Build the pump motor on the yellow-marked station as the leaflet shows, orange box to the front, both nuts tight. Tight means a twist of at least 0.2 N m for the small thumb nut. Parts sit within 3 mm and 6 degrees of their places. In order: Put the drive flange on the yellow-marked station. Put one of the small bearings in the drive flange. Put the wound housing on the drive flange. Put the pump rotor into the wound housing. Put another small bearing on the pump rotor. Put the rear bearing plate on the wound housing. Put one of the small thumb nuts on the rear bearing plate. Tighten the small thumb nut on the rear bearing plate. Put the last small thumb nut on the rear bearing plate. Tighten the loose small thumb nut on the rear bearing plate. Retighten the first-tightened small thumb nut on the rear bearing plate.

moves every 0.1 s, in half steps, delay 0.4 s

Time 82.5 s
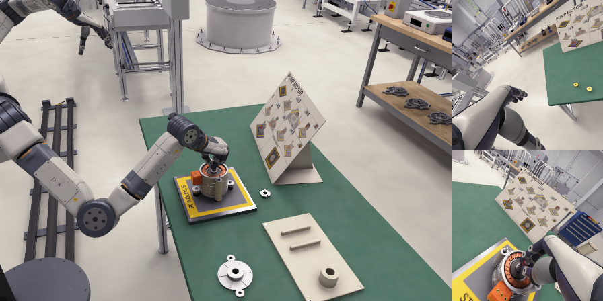C534 R502680494502599515583490555000t514541624i527559627m506548622r490543556l478542551e428680431 L388623592500600500429500430096t515512623i521394624m504394625r487393622l472396602e303598619

Rt500481500i497516497m500530501r500499505l501498505
Ri497507499m500521500r500499503
Ri499499501m501504501r500501504l500500502
Rt500498500m501497501l500500502
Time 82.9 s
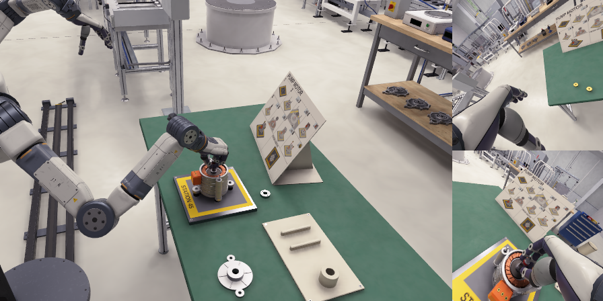C534 R502680494502599515583490555007t515536624i528565627m506552622r490543556l478541551e428680431 L388623592500600500429500430096t515512623i521394624m504394625r487393622l472396602e303598619

Ri499498500r500501503
Rr500500502l500500502
hold
Rr500499501l501500502
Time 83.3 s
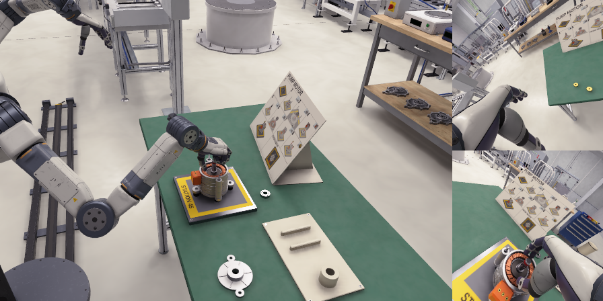C534 R501680494502599515583490555048t515518624i524579625m506582624r490541561l479539556e428680431 L388623592500600500429500430096t515512623i521394624m504394625r487393622l472396602e303598619

Rr500499501
hold
Rr500499501
R503500499
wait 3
R500472500t501503500i500498500m500499500
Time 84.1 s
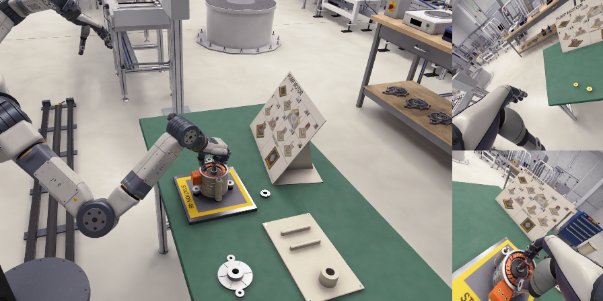C534 R501680494502599515583490555046t515516624i523577625m507578625r490540566l479539559e428680431 L388623592500600500429500430096t515512623i521394624m504394625r487393622l472396602e303598619

R504444500t501507500i500496500m500497500r500501498l500500498
R524426502499508502500t500502500i500499500m500499500r500501500l499500500
R548436504496516503500t500498500i500501500l500500501
R579478505494526503500r500500501l500500501
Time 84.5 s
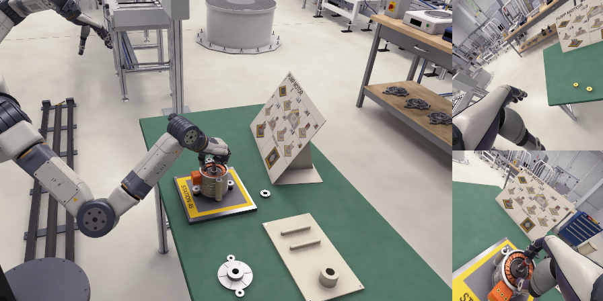C534 R502680494502599515583490555046t515516624i523577625m507578625r490540566l479539560e428680431 L388623592500600500429500430096t515512623i521394624m504394625r487393622l472396602e303598619

R601530508491532504500
R612562509491536504500
R610572508490536501500
R610576508490536501500
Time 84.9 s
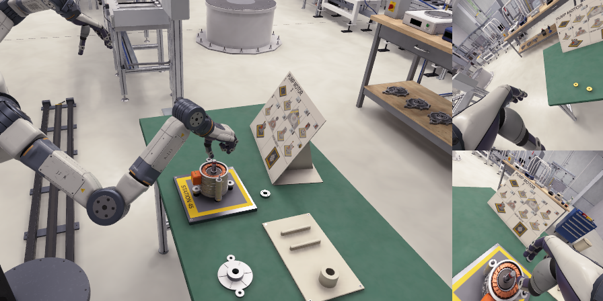C534 R508667495502599513587492549042t515519624i523575625m507576625r490541566l479539560e435672434 L388623592500600500429500430096t515512623i521394624m504394625r487393622l472396602e303598619

R605576508490534501500
R592578507490530501500
R574580507493524501500
R543574505497514498500
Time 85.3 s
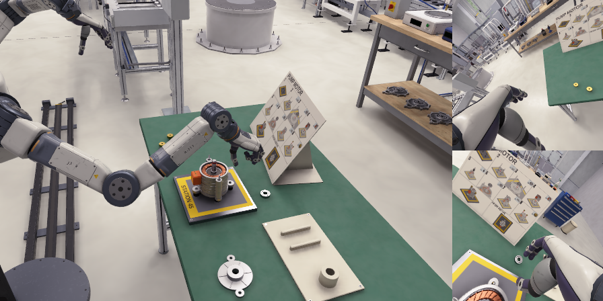C534 R530679496501600506596498527044t515517624i523576625m507576625r490541566l478539560e442667446 L388623592500600500429500430096t515512623i521394624m504394625r487393622l472396602e303598619

R519564503497508498500
R504550500
R502536501
R500522500
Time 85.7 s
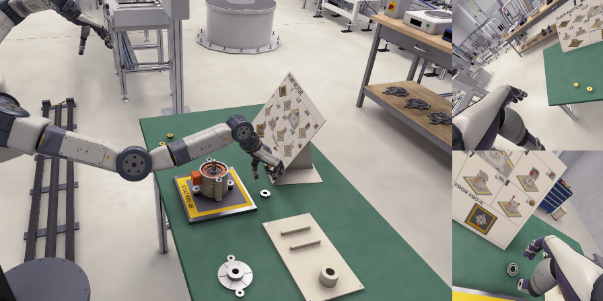C534 R547693497499600501600501509044t515517624i523576625m507576625r490541566l478539560e447659463 L388623592500600500429500430096t515512623i521394624m504394625r487393622l472396602e303598619

hold
R500502500
hold
hold
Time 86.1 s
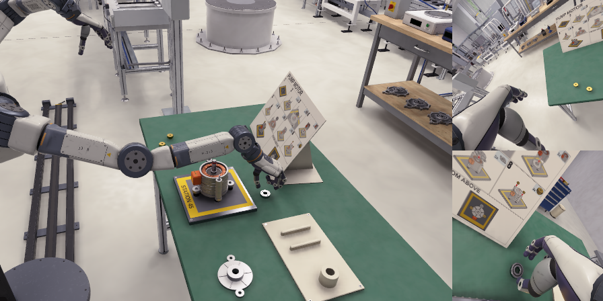C534 R548702497500600500600501506044t515517624i523576625m507576625r490541566l478539560e446659467 L388623592500600500429500430096t515512623i521394624m504394625r487393622l472396602e303598619

hold
R499514502
R497528501501498498500
R497532501
R500526500
R500520500
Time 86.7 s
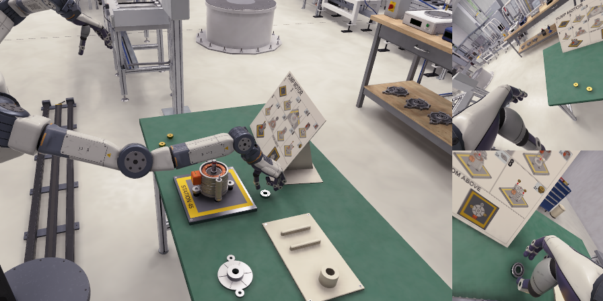C534 R548703497500600500600500506044t515517624i523576625m507576625r490541566l478539560e446659467 L388623592500600500429500430096t515512623i521394624m504394625r487393622l472396602e303598619

R500514500
R500508500
hold
hold
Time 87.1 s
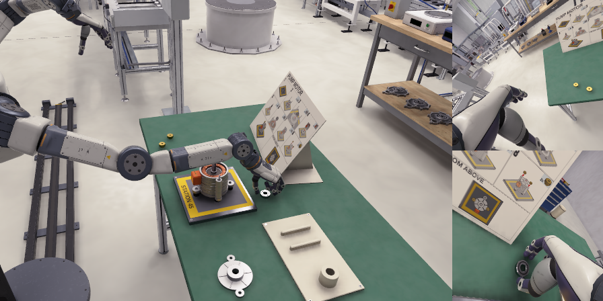C534 R548709497500600500600500507044t515517624i523576625m507576625r490541566l478539560e445661467 L388623592500600500429500430096t515512623i521394624m504394625r487393622l472396602e303598619

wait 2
Rt500512500i500488500m500489501
hold
Rt500508500i500496500m500492500
Rt500504499i500498499m500501499r500500499
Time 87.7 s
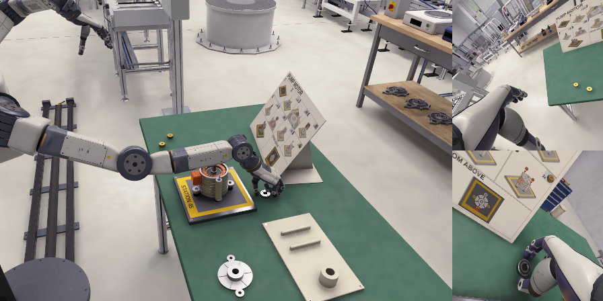C534 R548710497501600500600499507044t515517624i523576625m507576625r490541566l478539560e445662468 L388623592500600500429500430096t515512623i521394624m504394625r487393622l472396602e303598619

Rt501509498i499496498m499499498r500500497l501500498
Rt501511497i499494498m499497498
R500492500r500500497l501501497
R500478500t501511498i499492499m500495499r500500497
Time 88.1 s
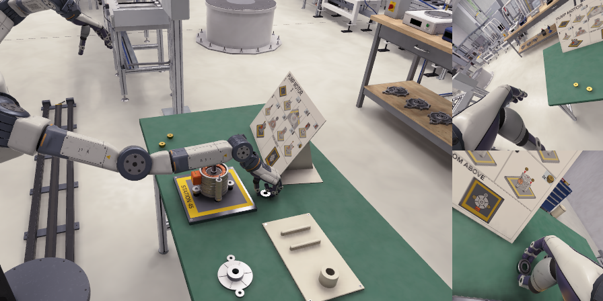C534 R548710497501600500600499507030t515523625i524569626m507568626r490541566l478539560e445662468 L388623592500600500429500430096t515512623i521394624m504394625r487393622l472396602e303598619

R500458500l500500498
R497440501r500500497l500500498
R484426500500498500500l500500498
R463416498500494500500r500500497l500501498
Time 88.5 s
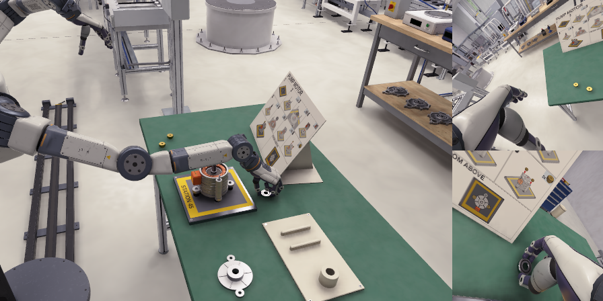C534 R548709497500600500600500507029t515525624i524569625m506569625r490541563l479540557e445662468 L388623592500600500429500430096t515512623i521394624m504394625r487393622l472396602e303598619

R440418497499490502500
R424422497501488503500r499501498l500501498
R414430498501486503500
R410434498499484502500
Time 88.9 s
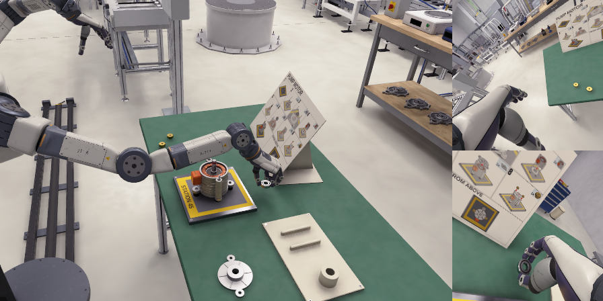C534 R546697497501600500600499508029t515525625i524568626m506568625r490540559l479540554e446661465 L388623592500600500429500430096t515512623i521394624m504394625r487393622l472396602e303598619

R408436497499484502500t500512497r500501499l500501499
R408436497501484503500
R408440497501484503500
R412448497499484502500
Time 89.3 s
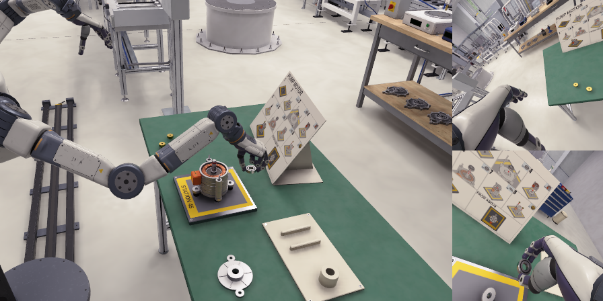C534 R531682497501600500599499516029t515525625i524568626m506568625r490541557l478541552e443667453 L388623592500600500429500430096t515512623i521394624m504394625r487393622l472396602e303598619

R424468497499486502500
R448498499
R470522500501496503500
R488530500
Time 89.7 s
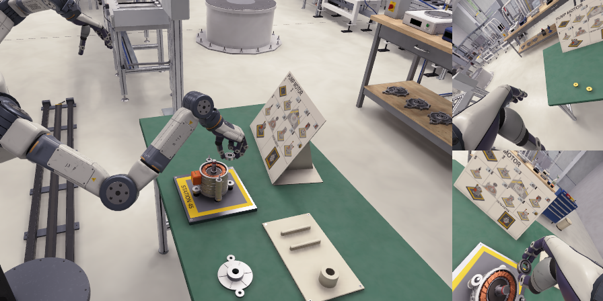C534 R513669496501600500596499527028t514525624i524568626m506569625r490542556l478542551e440669444 L388623592500600500429500430096t515512623i521394624m504394625r487393622l472396602e303598619

R497524501
hold
hold
hold
